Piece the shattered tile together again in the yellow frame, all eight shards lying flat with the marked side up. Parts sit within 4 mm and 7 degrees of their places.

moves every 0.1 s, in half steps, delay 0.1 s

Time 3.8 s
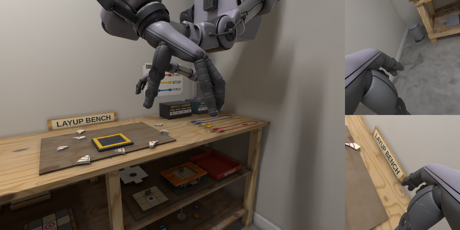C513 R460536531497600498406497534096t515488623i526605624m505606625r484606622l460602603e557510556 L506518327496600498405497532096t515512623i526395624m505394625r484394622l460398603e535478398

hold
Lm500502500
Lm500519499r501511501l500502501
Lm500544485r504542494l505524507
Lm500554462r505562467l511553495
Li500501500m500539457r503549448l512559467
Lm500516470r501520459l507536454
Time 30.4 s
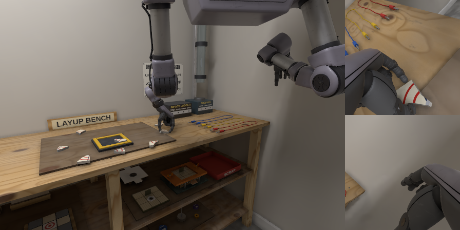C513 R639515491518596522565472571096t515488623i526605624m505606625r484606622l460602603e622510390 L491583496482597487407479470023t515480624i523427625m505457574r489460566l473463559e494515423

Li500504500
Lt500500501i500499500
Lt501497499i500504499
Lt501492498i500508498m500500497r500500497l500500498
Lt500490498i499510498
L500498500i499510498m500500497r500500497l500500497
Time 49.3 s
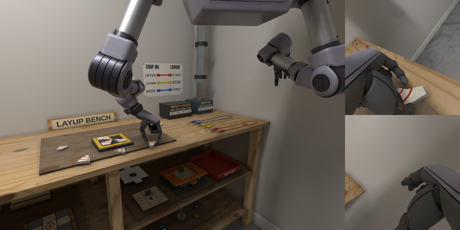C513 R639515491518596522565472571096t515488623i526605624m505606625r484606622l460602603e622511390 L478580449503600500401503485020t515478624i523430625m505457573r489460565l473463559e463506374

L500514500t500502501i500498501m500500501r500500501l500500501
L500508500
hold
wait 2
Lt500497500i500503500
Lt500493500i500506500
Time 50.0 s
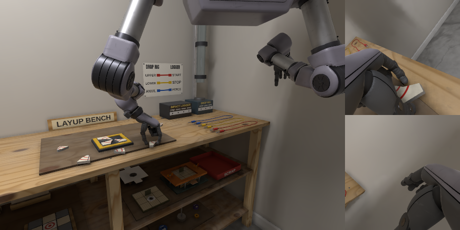C513 R639515491518596522565472571096t515488623i526605624m505606625r484606622l460602603e622510390 L478582449504600500401504485022t515479625i523428626m505457574r489460566l473463560e463507375

hold
Lt500494500i500506500
Lt500494500i500506500
Lt500499499i500502499
Lt500495498i499505498m500500499r500500499l500500499
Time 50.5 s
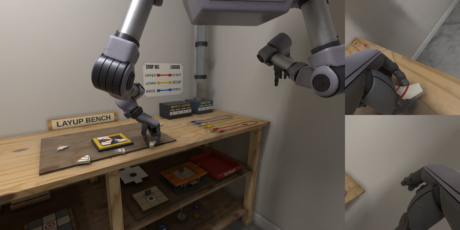C513 R639515491518596522565472571096t515488623i526605624m505606625r484606622l460602603e622510390 L478582449504600500401504485012t515473625i522435626m505457574r489460566l473463560e463507375

Lt501490497i499509497m500500497r500500497l500500497
L500498500t501487497i499511497
L500488500i499511497m500500497r500500497l500500497
L498476499t502489497m500500497r500500497l500500498
L491464503499494502500m500500497r500500497l500500498
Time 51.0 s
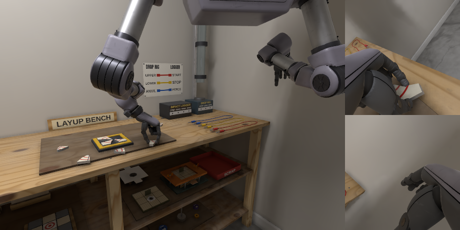C513 R639515491518596522565472571096t515488623i526605624m505606625r484606622l460602603e622510390 L478580449504600500401504485010t514471624i522436626m505456570r489460562l473463556e462506374

L481456507499488502500m500500497r500500497l500500498
L461464511500478500500
L440476519501466503500i499512496m500500497r500499497l500499498
L426488523501462503500
L421496525501462503500m500500497r500499498l500499498
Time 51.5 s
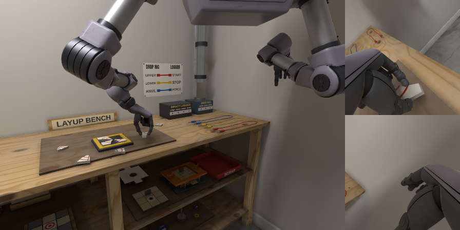C513 R639515491518596522565472571096t515488623i526605624m505606625r484606622l460602603e622510390 L465572453502600501408502461010t514471624i522436625m505456565r488459558l473462553e444495371

L414500525499462502500
L416502528499462502500t503489498i499511497m500499498r500499499l500499498
L416504526501462504500
L421506525501462504500
L433510521499460504500
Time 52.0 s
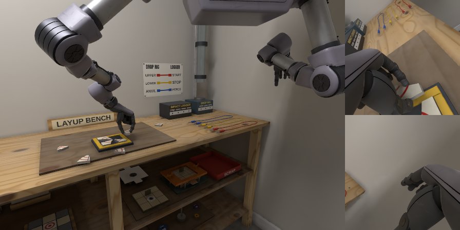C513 R639515491518596522565472571096t515488623i526605624m505606625r484606622l460602603e622510390 L442573460499600500428499431011t515472624i522436626m505455563r488458556l472461551e431485375

L453512517499462504500
L476512509499464502500
L491510503499460504500
L498506499501450504500
L503502499503438503500
